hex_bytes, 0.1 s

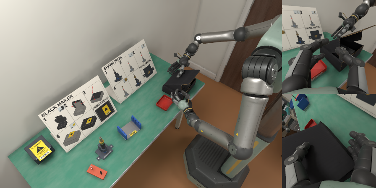R 252 1137 1111, -57 61 -55, -31 46 83, 105, tips 0 -62 144, 23 60 146, 0 61 147, -23 60 146. L 255 1092 888, -25 6 97, 97 6 24, 54, tips 0 27 145, 23 -9 147, 0 -45 147, -23 -18 145. Base. Camera 1232, 0 78 63, 100 0 0

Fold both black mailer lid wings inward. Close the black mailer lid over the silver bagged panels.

8008008008008008002B0800800800800800800800800800800800800800800800800800800B388007D67DC800800800800800800800800800800800800
